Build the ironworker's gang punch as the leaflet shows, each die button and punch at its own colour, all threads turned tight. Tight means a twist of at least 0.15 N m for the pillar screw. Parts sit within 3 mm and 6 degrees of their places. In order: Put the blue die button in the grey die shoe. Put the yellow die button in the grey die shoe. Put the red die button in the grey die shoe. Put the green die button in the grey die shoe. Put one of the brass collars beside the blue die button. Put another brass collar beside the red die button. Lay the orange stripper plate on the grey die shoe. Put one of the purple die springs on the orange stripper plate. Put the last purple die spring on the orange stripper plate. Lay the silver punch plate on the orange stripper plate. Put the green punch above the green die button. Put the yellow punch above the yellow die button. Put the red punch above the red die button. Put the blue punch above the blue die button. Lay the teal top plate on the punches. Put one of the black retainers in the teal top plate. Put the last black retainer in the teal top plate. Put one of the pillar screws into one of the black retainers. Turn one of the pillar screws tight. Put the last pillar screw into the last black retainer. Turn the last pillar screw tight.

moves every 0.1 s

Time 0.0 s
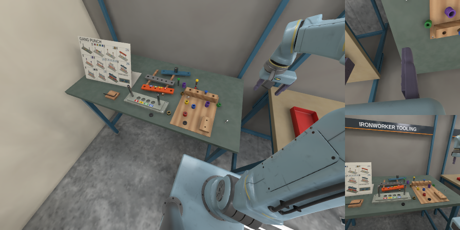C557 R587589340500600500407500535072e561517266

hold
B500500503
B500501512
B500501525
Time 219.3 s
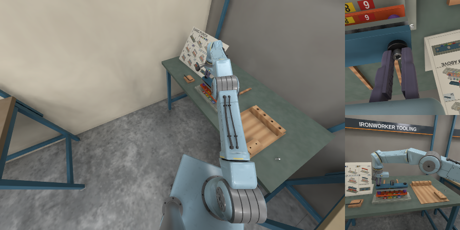C557 R559640428501599511452491587011e553589341

R503500501501550506500
R503500500501551506500
R503500500502551507500
R503500499501550506500
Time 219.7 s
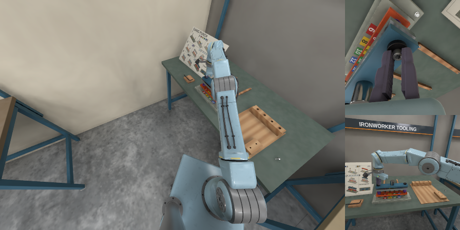C557 R560640428501599511517489598011e552589341

R503500499500551506500
R502500498500551506500
R502500498500549505500
R502500498500544505500
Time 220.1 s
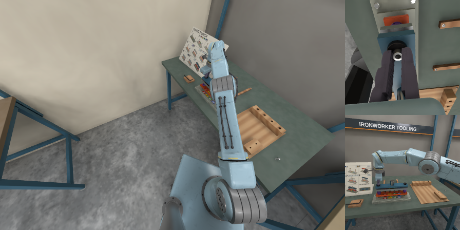C557 R561641428501599510587494550011e551590342

R502500498500536504510
R503500499500521502508
R503499501500503500500
R502499502500483498500
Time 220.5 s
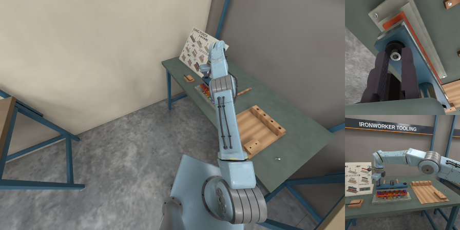C557 R562640428501599510598497519019e551590342

R500500502500467497500
R498500503501457496500
R497500504501451495500
R497499503500450494500
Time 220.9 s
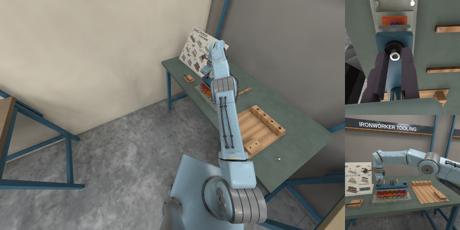C557 R562640429500599511569492572019e553591342

R497500502500449494500
R496500501500449494500
R495499500500449494500
R495500500500449494500
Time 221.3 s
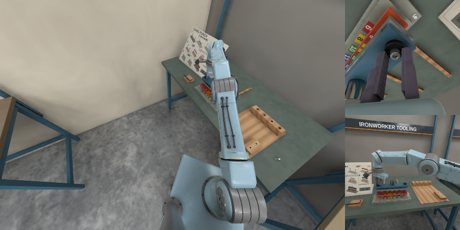C557 R560640429500599512508488599019e553591342

R496501499499449494500
R496501498499449493500
R496501498499450494500
R496499497498449495500
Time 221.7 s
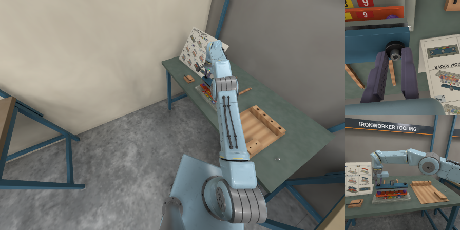C557 R558640429501599511429493570019e553590342

R499501496498449495500
R499500496499449495500
R499499496499449495500
R501501496498449495500
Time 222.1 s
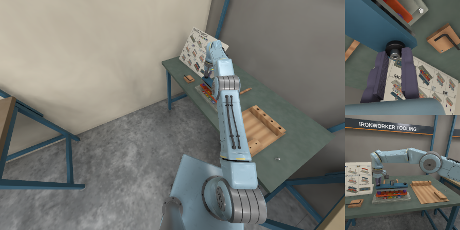C557 R558640427500600509400500499019e554588341

R502501496498449496500
R501499496498450496500
R502500497499450496500
R503500498499451497500
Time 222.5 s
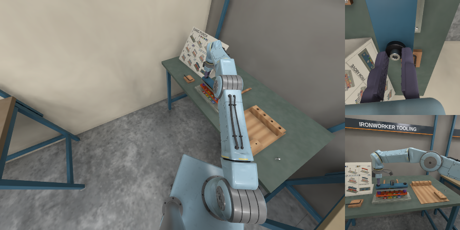C557 R558640426501600507423505436019e555586341

R504500498499452497500
R503501498499452497500
R503500499500451497500
R504500500500452498500
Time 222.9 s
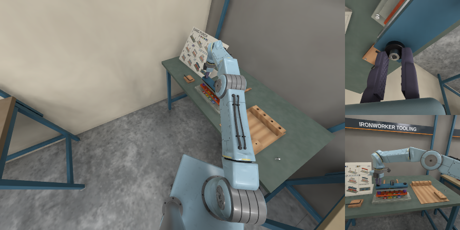C557 R560641425501600506496506400019e558586340

R505500501500451497500
R504501502500451497500
R503500502501454497500e508502501
R503500502501458497500
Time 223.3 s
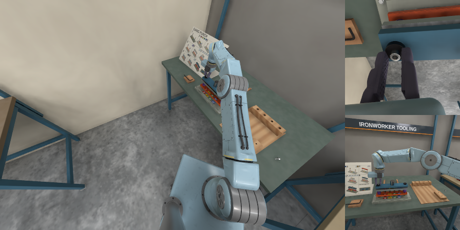C557 R562641425501600507564505423019e561587340

R502499502501470498500
R500499501500486499500
R500500500
hold
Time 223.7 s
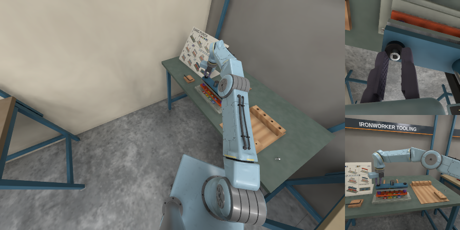C557 R562640426501600507582503443019e561587340

hold
R499500501500500500480
R497500501500503501500
R497500500500517502500
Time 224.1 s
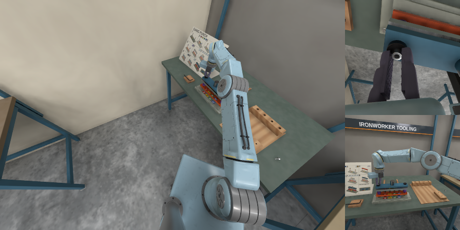C557 R561640426500600507581504442013e561588341

R498500499499533502500
R498500499499543503500
R498500499499548503500
R498500499500549503500
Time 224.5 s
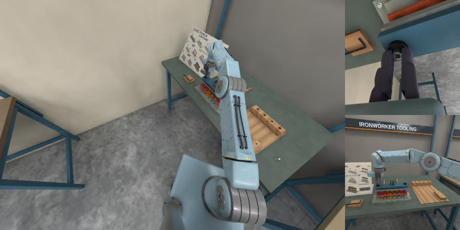C557 R560640426500600506534505406012e559589341

R498500499500549503500
R498500500500550503500
R498500500501551503500
R498500501501550503500
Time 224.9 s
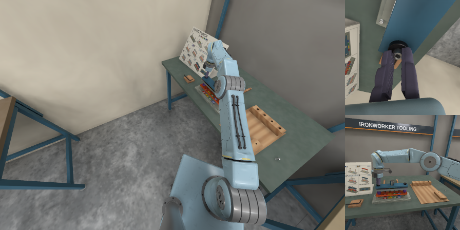C557 R559641426500600507451506413012e558588341

R498500501501549503500
R498500501501549503500
R499500501501549503500
R499500502501550504500
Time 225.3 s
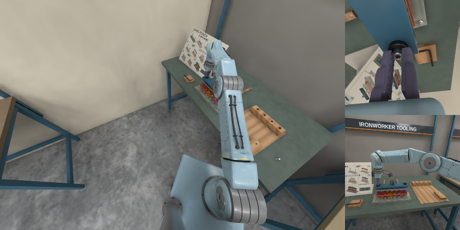C557 R559641427501600508404503471011e556588341

R500500502501549504500
R500500502502550504500
R500500502502550505500
R501500502502550506500
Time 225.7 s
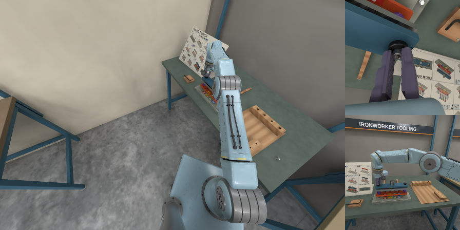C557 R559641428501599510407497536011e554588341

R501499501501549506500
R502499501501548506500
R502499500501546506500
R502500499501541505500
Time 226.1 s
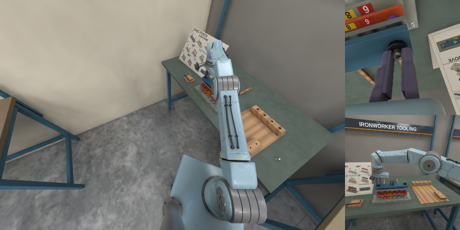C557 R559640428501599511455491589011e553588341

R502500498501535505500
R501500497501529504500
R501500496500524504500
R501500496500521503500
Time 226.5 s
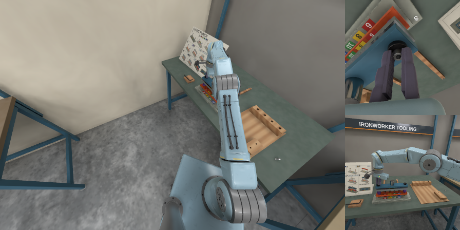C557 R560640428501599512499488599011e553586340

R501500496500519503500
R501500496499517502500
R501500495499516502500
R501500495499513502500
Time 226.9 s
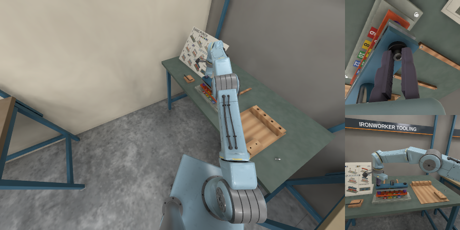C557 R560640428501599513524487596012e552586340

R501500495499510502500
R501500495499507501500
hold
hold
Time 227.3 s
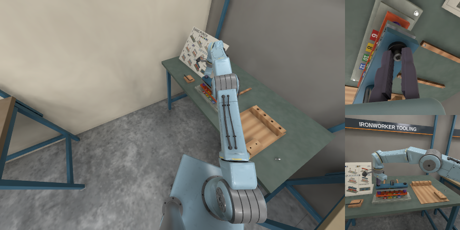C557 R560640428501599513534488593012e552586340

R501500495499512502500
R501500495499525503500
R501501494498534504500
R500501494498538505500
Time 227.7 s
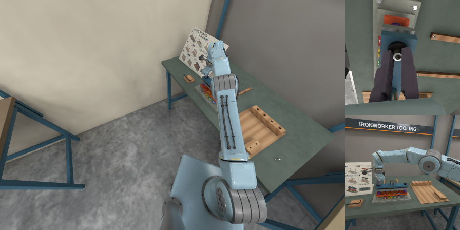C557 R561640428501599513561489578012e551587340

R499501495498540505500
R498500496498540505500
R497500497499536504500
R497500498499529503500
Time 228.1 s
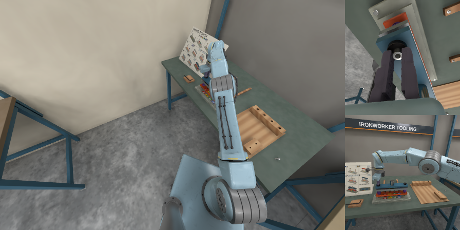C557 R561640427502599510596496527012e550588341

R496500498499516503500
R496500499500506502500
hold
hold
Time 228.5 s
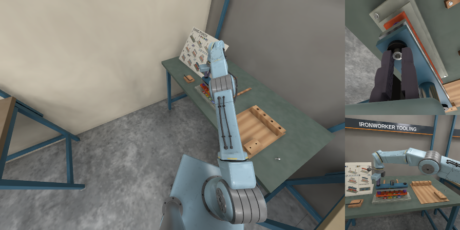C557 R561640427501599510598497517012e550589341

R496500499500500501510
hold
hold
hold
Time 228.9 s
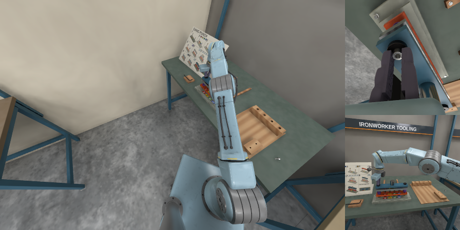C557 R561640427501599510599497517012e550588341

hold
hold
R496500499
R499498499
R501494499
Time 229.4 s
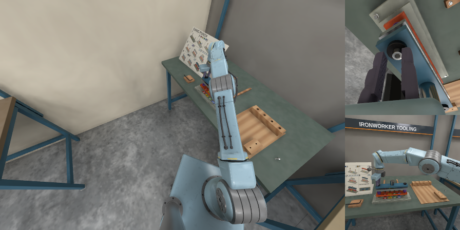C557 R561640427501599510599497517022e550588341

R501483498
R501470496500499500504
R501459493
R502454490500498500500
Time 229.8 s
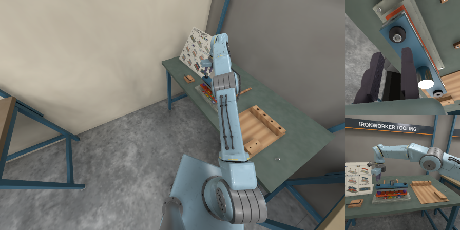C557 R562628426501599510598498517026e552583340

R508465487501496500500
R514482486503494501500e501458482
R517489485504493501500
R518495480504492501500
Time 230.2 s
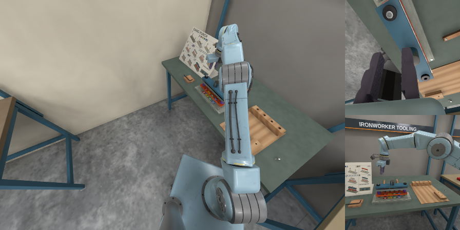C557 R567618420499599514597498525026e552567333

R517503476504491501500
R517508474504492502500
R522510468505490502500
R525512462505488503500
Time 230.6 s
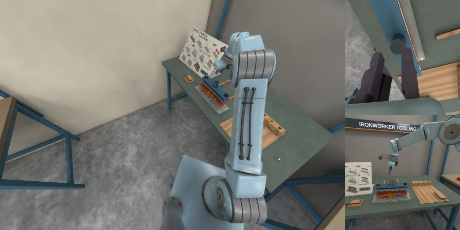C557 R576620408494598520592498539026e555551322

R527512458506487503500
R527513459506488504500
R527513458505487504500
R527513458505487504500
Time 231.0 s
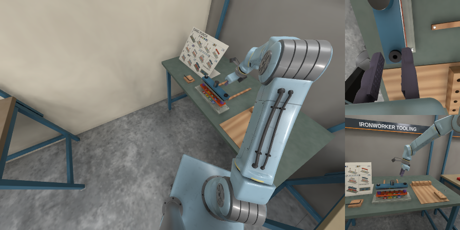C557 R587626390484595527583498556026e567540310

R527513458505487505500
R528513457505487505500
R527513458504487505500
R526513459504486505500
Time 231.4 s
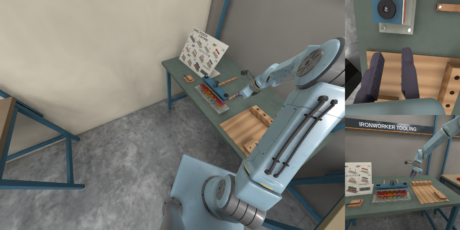C557 R600632371472591530570499571026e582536299

R527513458504486506500
R527513458504487506500
R527513457504487506500
R526512458503487506500
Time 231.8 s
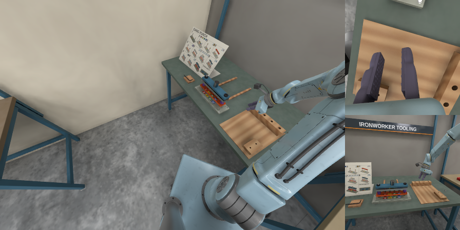C557 R611637352458586529555499584026e597538290

R527513457503486506500
R526513457503486506500
R527513456502487507500
R527513457502487507500
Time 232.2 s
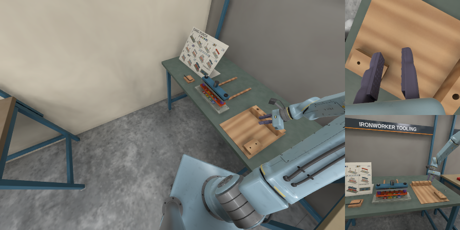C557 R622642336446581523539499592026e611544282

R527513457502486507500
R527513457502486507500
R527513456501487507500e530523480
R527513457500487507500
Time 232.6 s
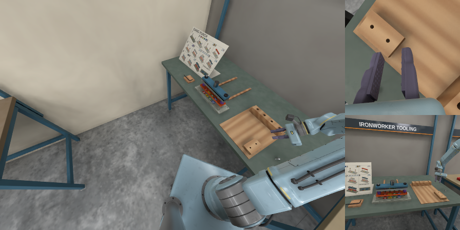C557 R636649314433573512517499599026e625553274

R527513456500487507500
R527514456500487507500
R523521463500489506500
R517529473500491504500
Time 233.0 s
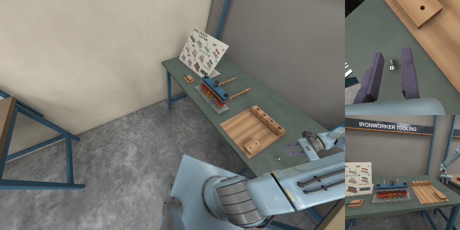C557 R647655296424565499498500600026e636565267

R509528485500495502500
R503521494
R501511499
hold
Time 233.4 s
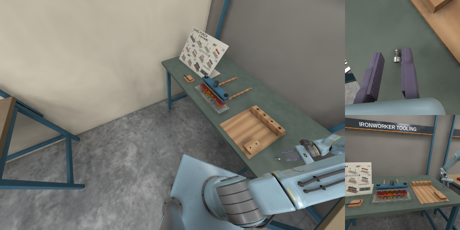C557 R650664292423564495494500600026e640573267

hold
hold
hold
R500503499500501500503
R500506498500503500503
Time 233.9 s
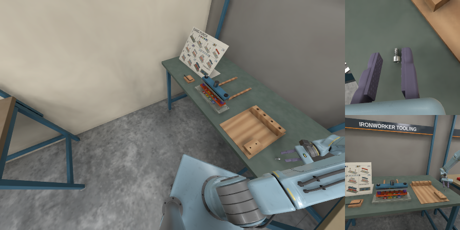C557 R650666291423564496495500600029e640573267

R501511497500505500500
R502516497500506500500
R501518497
R501516498
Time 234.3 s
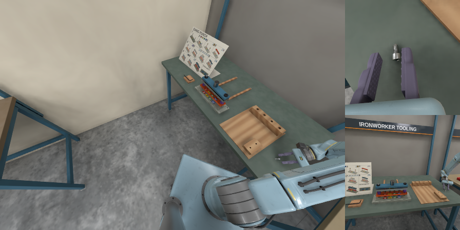C557 R650672290423564501501500600029e642577266

R500511498
R500506498
R500503498
hold
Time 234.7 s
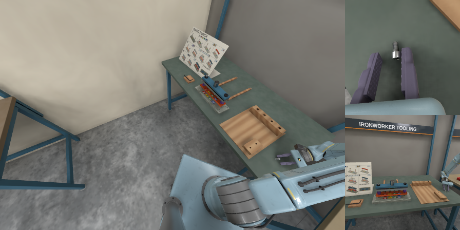C557 R650675289423564501501500600029e643579266

hold
R500500500500500499471
hold
R500500500500500500500
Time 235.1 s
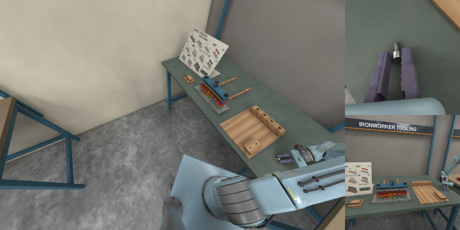C557 R650675289424565501501500600012e643579266

hold
hold
hold
hold
hold
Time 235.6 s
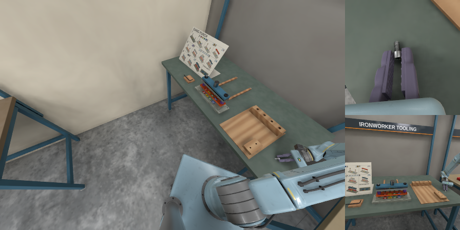C557 R650675289424564501501500600011e643579266

R500494500
R498488502500500499500
R492482510500499496500
R486479520500497492500
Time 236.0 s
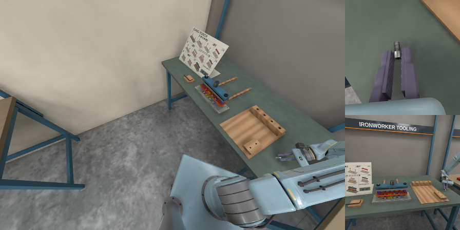C557 R650671290424566501501500600011e641574266

R479480530500495487500e475463517
R474483536500494484500
R471483539501493483500
R471484539501494484500
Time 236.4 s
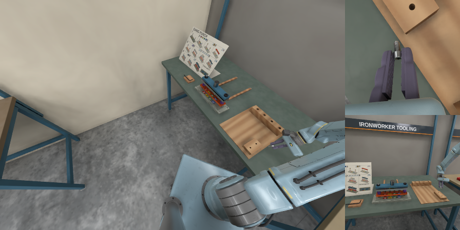C557 R638662306442581495492500600011e628557276

R473484538502494484500
R472483540502494483500
R472483539502494483500
R473483539503494484500
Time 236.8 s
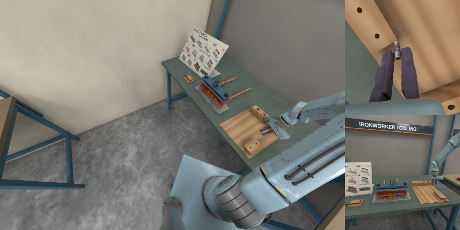C557 R626655323465593493483500598011e610545286

R472483540504493484500
R473483539504494484500
R473482540504494483500
R472482540504494484500
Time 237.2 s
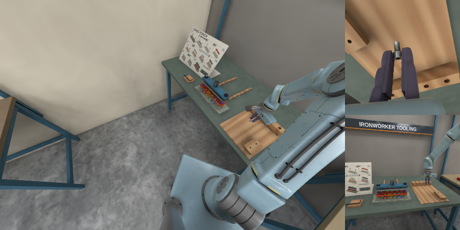C557 R613647341490599497473500596011e591537294

R472482541505494484500
R472482541505494484500
R472482540505494484500
R472482541506493484500
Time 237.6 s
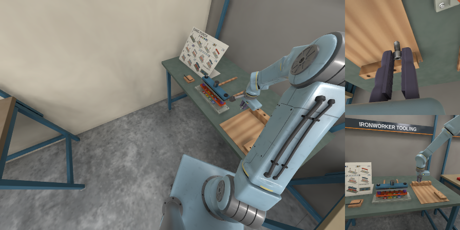C557 R601639359514599505464501593011e572534300

R472482541507493484500e462500511
R472481541507494484500
R473485539507495486500
R476490534506495488500
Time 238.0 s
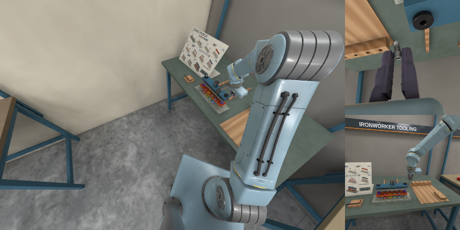C557 R588631376535592517456500590011e555535305

R486501521504497492500
R494509509502498496500
R499509502
hold
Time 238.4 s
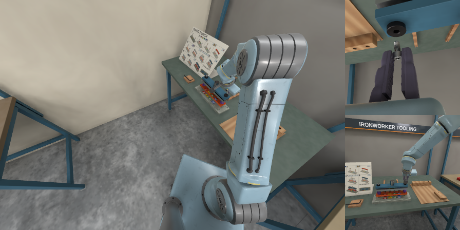C557 R584633382542588522453501588011e549538309

hold
hold
R501503500
R501505501
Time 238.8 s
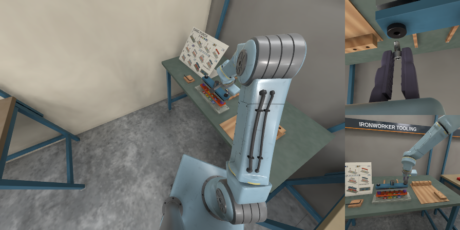C557 R584634382541588522453501588011e549538309

R501507501500500501500
R500507501
hold
hold
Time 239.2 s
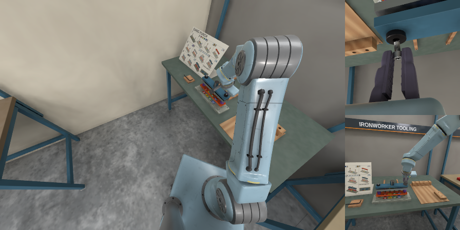C557 R584636382541589522453500588011e549539310

hold
R501502500
R501504501501500500500
R500506500
R499506500
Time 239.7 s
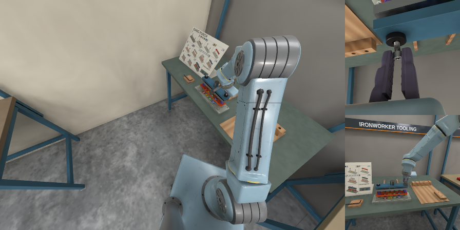C557 R585638383541589523453499588011e549540311

R500506500
R501505500
R500503500
hold
